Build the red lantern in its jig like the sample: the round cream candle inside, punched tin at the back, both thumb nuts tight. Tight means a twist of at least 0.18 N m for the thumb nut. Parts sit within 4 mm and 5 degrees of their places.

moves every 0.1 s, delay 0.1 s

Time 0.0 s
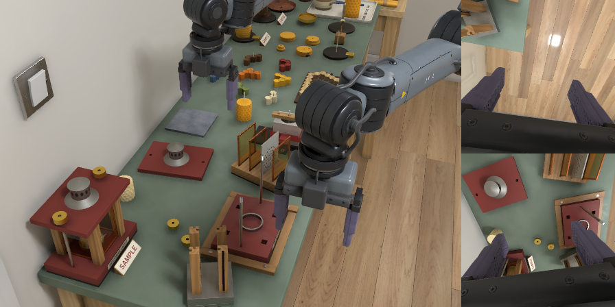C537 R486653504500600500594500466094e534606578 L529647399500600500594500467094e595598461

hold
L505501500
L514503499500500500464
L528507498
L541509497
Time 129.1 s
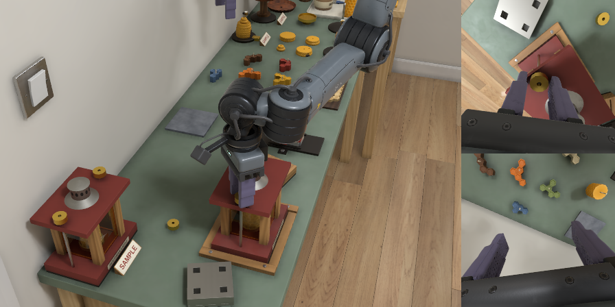C537 R494651626500600500529500404094e582606633 L502672448500600500463500593033e563616499

L483477501500485500507
L472488505500475500500
L465502510500467500500
L461516518500461500500
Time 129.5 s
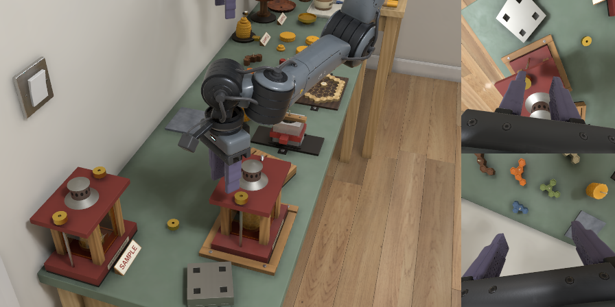C537 R494650626500600500529500404094e582606633 L491666451500600500432500573040e557615500

L459527525500456500500
L463531527500457500500
L468532525500462500500
L475538520500471501500
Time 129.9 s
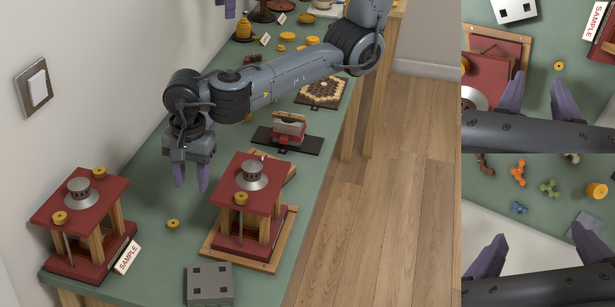C537 R494650626500600500529500404094e582606633 L476677460501600500403501526040e558614492

L481546515500479501500
L485552512500482501500
L485552511500483501500
L488540507500487501500
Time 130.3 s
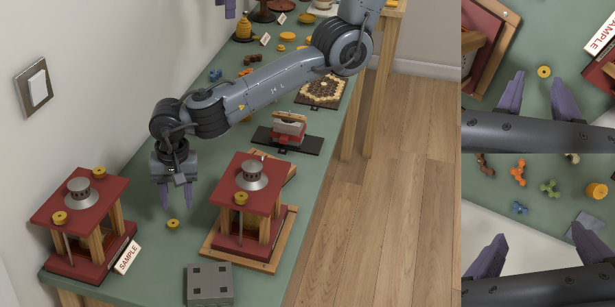C537 R494650626500600500529500404094e582606633 L468697467500600501400500492040e550611486

L492525504500492501500
L496512502
L499504502500499500500
hold
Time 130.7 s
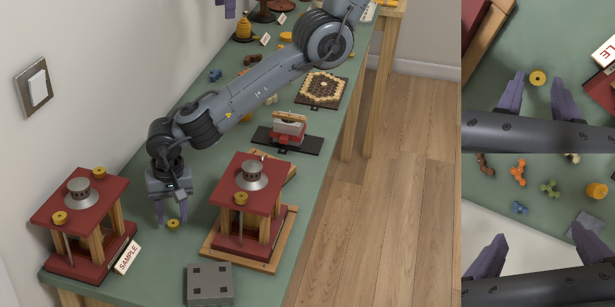C537 R494650626500600500529500404094e582606633 L465707468500600501402500482040e541607486

hold
L500500500
hold
L500502500
L500505501
L500508501
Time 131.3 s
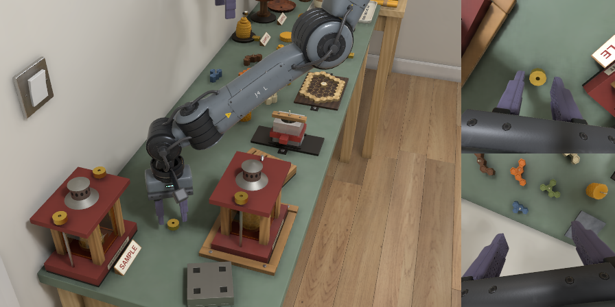C537 R494650626500600500529500404094e582606633 L465707468500600500402500481040e540607486

L500510501
L500510500499500500500
L500508500
L500506500500500500477
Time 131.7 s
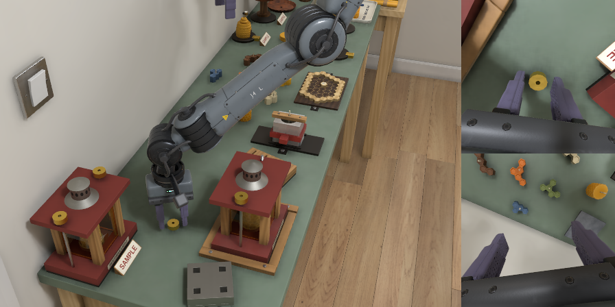C537 R494650626500600500529500404094e582606633 L465712469500600500402500481040e536604486

L500504500
hold
L501501500
hold
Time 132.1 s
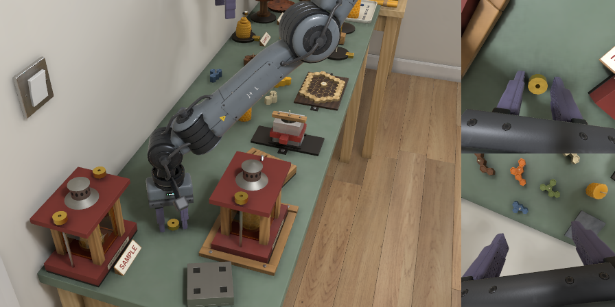C537 R494650626500600500529500404094e582606633 L465713469500600500402500481035e534603485

hold
hold
hold
L501492500500499500500
L504483501500496500500e527517508
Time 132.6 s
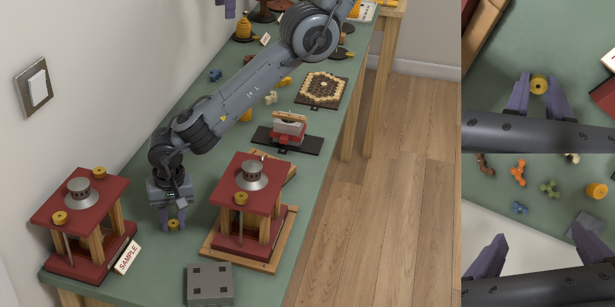C537 R494650626500600500529500404094e582606633 L465712469500600500402500481026e536604485

L512476504500488500500e539522514
L519470508500481500500
L525463509500476500500
L530455512500471500500
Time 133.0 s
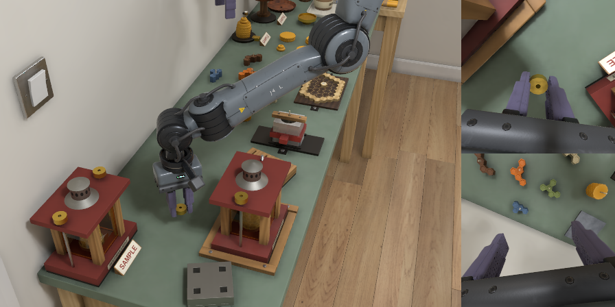C537 R494650626500600500529500404094e582606633 L472699471499600500410499456026e555614493

L532451515500468499500
L532451515500467499500
L531458514500467500500
L533469515501466500500
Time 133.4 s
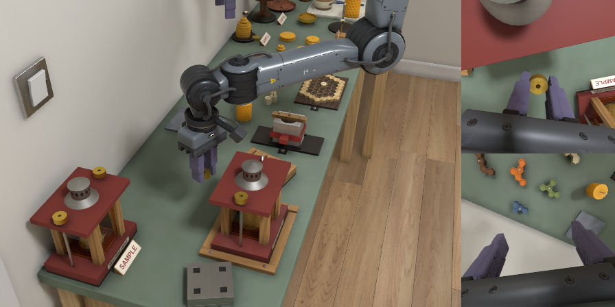C537 R494650626500600500529500404094e582606633 L486678477499600499441499419026e574617501

L535478514501465499500
L538484511500463499500
L539486508500462500500
L540487505500463500500
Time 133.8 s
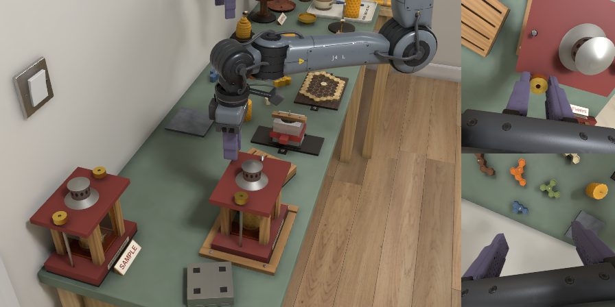C537 R494650626500600500529500404094e582606633 L503670482500600499493499400026e591616500

L534489501501469500500
L524492498501478499500e520495494
L513496498500487499500
hold
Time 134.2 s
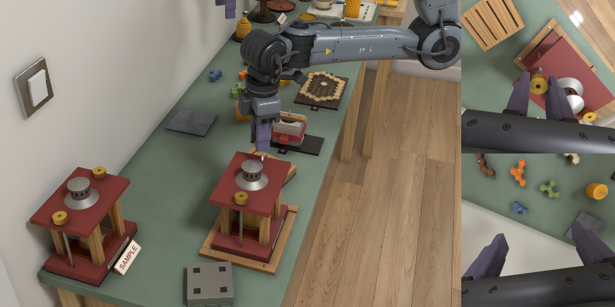C537 R494650626500600500529500404094e582606633 L514666482500600500529500404026e601614498

L501500500
hold
hold
L500501500
L501503501
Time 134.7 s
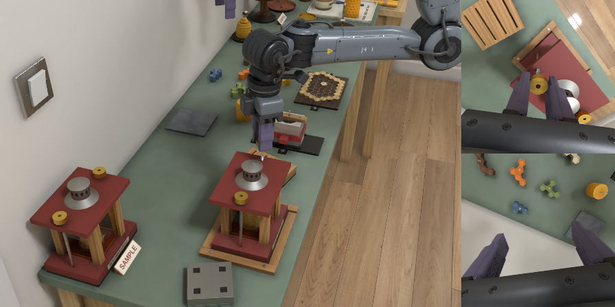C537 R494650626500600500529500404094e582606633 L514666482500600500529500404026e601614498

L501505501
L500506500
L500505500
L500505500
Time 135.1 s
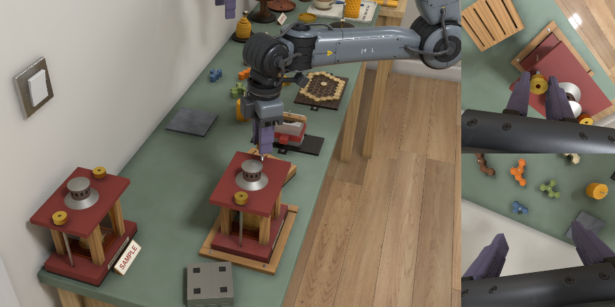C537 R494650626500600500529500404094e582606633 L514668482500600500529500404026e601614499

L500505500
L500505500
L500506500
L500506500
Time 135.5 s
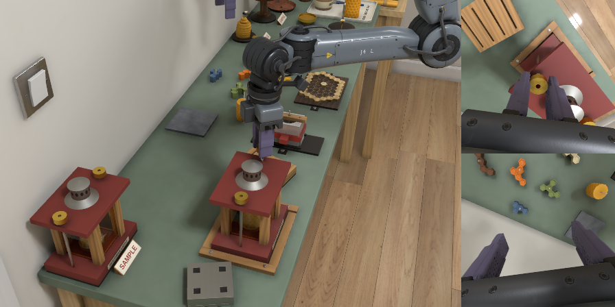C537 R494650626500600500529500404094e582606633 L514671482500600500529500404026e601614501

L500505500
L500505500
L500505500
L500505500
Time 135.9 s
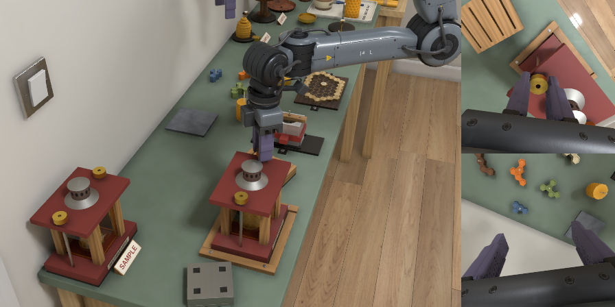C537 R494650626500600500529500404094e582606633 L514673482500600500529500404026e600614503

L500504500
hold
hold
L500501500500523500500
L500502500500547500500
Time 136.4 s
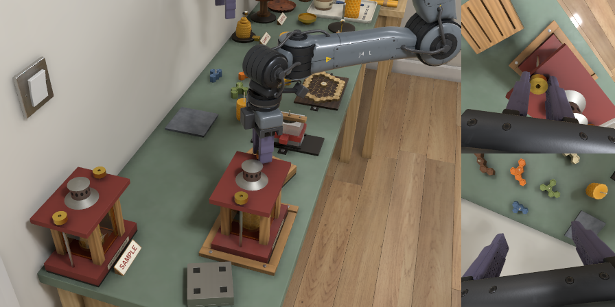C537 R494650626500600500529500404094e582606633 L514674482500600500529500404026e600614503

L500502501500555500500
L500501501500555500500
L500501501500556500500
L500502501500556500500
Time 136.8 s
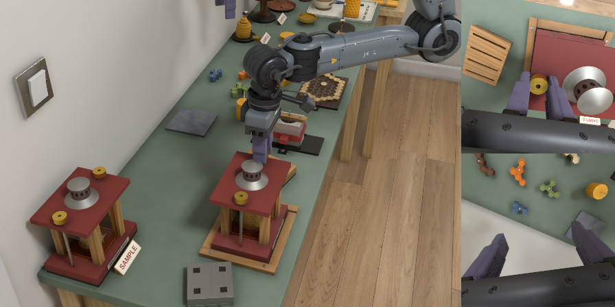C537 R494651626500600500529500404094e582606633 L514674482500600500455500411026e601614507

L500502501500555500500
L500502501500555500500
L500501500501556500500
L500501500501556500500
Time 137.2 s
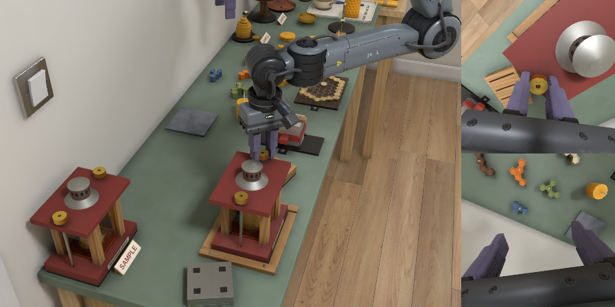C537 R494651626500600500529500404094e582606633 L514674482500600500401500485026e599614512

L500501500500555500500
L501501500500555500500
L501502500500555500500
L501502500500555500500e494501502
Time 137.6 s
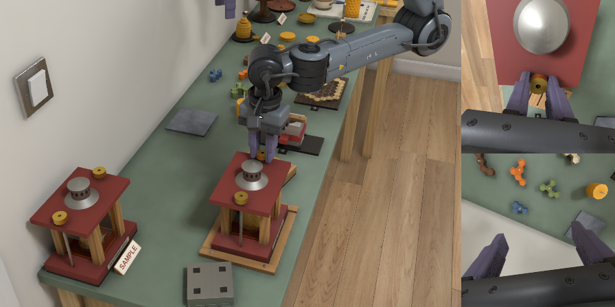C537 R494650626500600500529500404094e582606633 L515674482500600500417500555026e597614514

L501501500500555500500
L501502500500552500510
L501502500500534500507
L501502500500514500500
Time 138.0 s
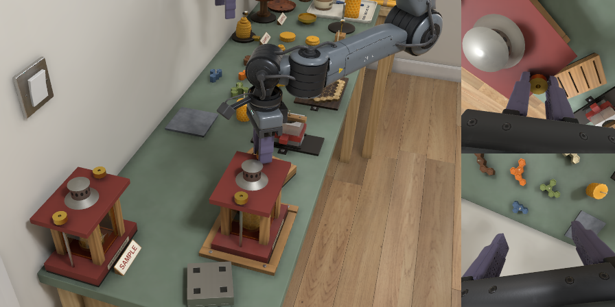C537 R494650626500600500529500404094e582606633 L515674482500600500484500599026e593615516

L501502500500504500500
hold
L499499499
hold
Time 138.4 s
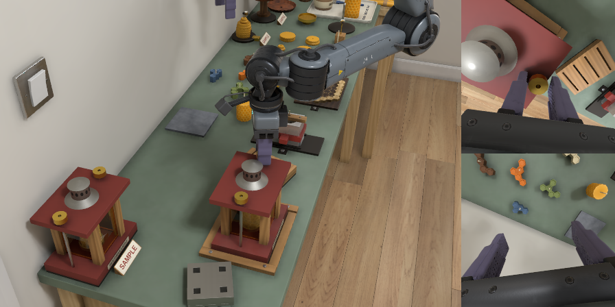C537 R494650626500600500529500404094e582606633 L515675482500600500497500600033e592615516

hold
hold
L500500500500475500500
L500500500500451500500
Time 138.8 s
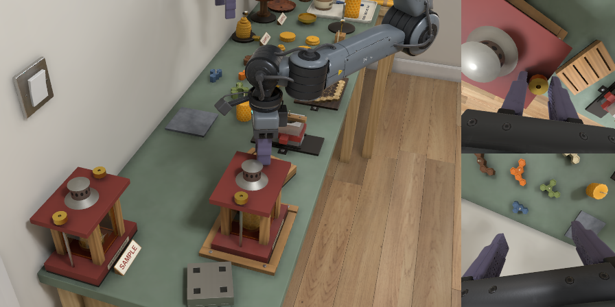C537 R494650626500600500529500404094e582606633 L515675482500600500492500600033e592615516

L501500500500443500500
L500500501500442500500
L500500500500442500500
L500500500500442500500
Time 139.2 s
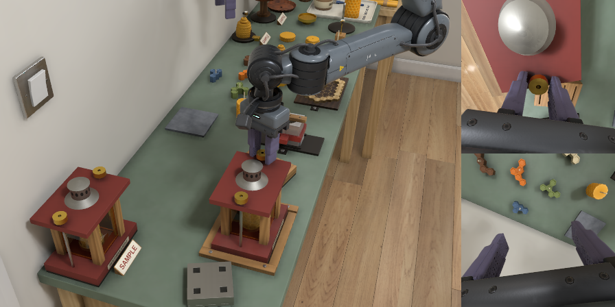C537 R494650626500600500529500404094e582606633 L515675482500600500418500558033e596614514

L500500500500442500500
L500500500500442500500
L500500500500442500500
L500500500499442500500
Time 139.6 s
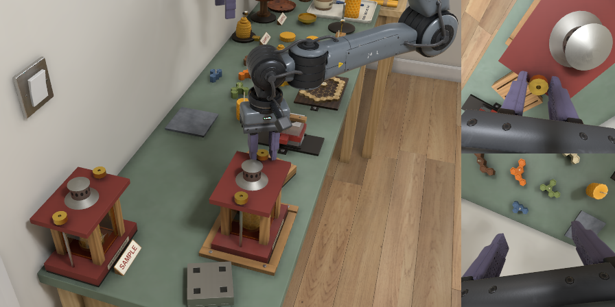C537 R494650626500600500529500404094e582606633 L515675482500600501408500462033e600614512

L500500500500442500500
L500500500500443500500
L499500500500442500500
L500500499500442499500
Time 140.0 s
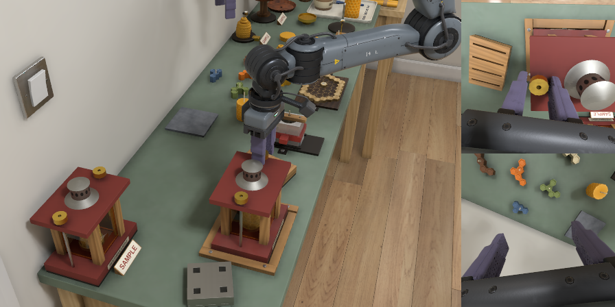C537 R494650626500600500529500404094e582606633 L515675482500600500461500408033e601614509

L500500500500442500500
L500500500500442500500e495501487
L500500500500443500500
L499499500500442500500
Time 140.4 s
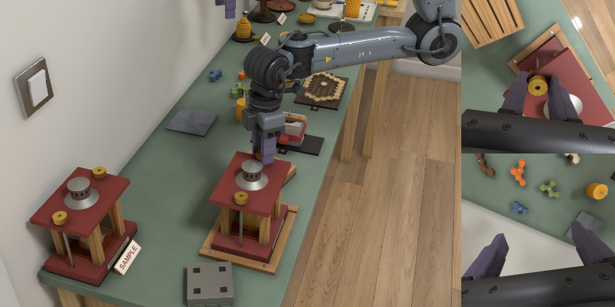C537 R494650626500600500529500404094e582606633 L514675482500600500557500418033e599614502

L501500500500442500500
L500500500500442500500
L500500500500442500500
L500500500500442500500
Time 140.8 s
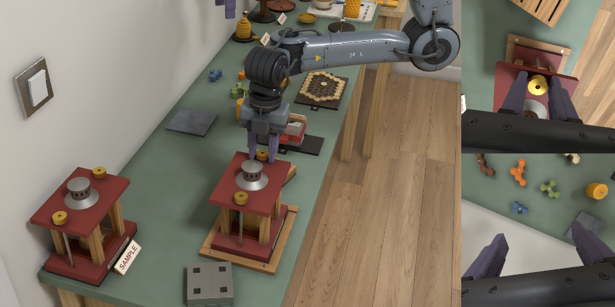C537 R494650626500600500529500404094e582606633 L515674482500600500600500493033e596615497

L500500500501442500500e492501490
L500500500501442500500e496501495
L500500500500442500500e500500499
L500500500500442499500e501499500
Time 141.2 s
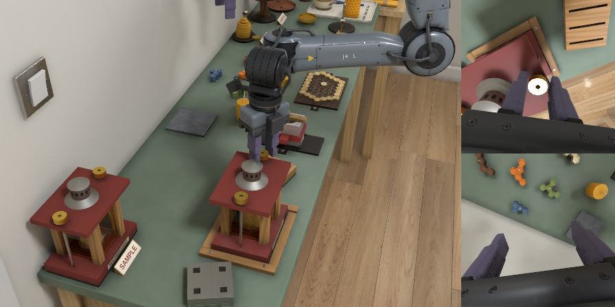C537 R494650626500600500529500404094e582606633 L515675482500600500568500573033e594615495

L500500500500442500500e500499500
L500500500500446500481e500500501
L500500500500465500500
L500500500500484500500
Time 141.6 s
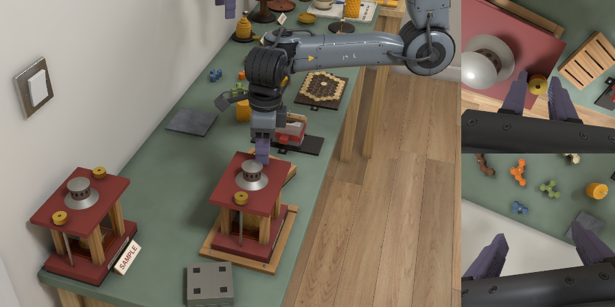C537 R494650626500600500529500404094e582606633 L515675482500600500505500600033e594615495

hold
hold
hold
hold
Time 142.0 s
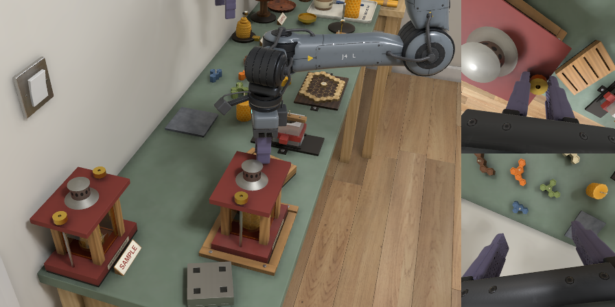C537 R494650626500600500529500404094e582606633 L514674482500600500497500600026e593615495

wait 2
L500500500500525500500
L500500500500549500500
L500500500500557500500
L500500500500558500500
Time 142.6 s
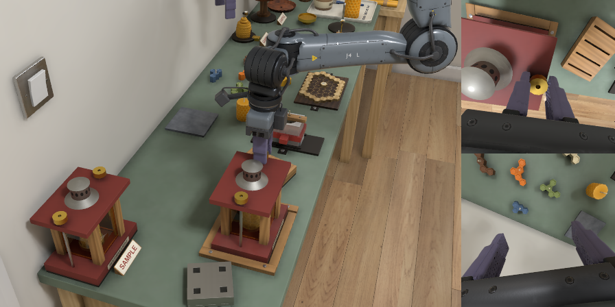C537 R494650626500600500529500404094e582606633 L514674482500600500553500585026e596615498

L500500500500558500500
L500500500500558500500
L500500500500558500500
L500500500500558500500
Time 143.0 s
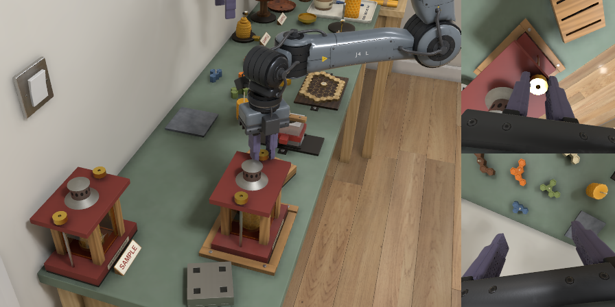C537 R494650626500600500529500404094e582606633 L514675482500600500599500512026e600614503

L500500500500558500500
L500500500500558500500
L500500500500558500500
L500500500500558500500
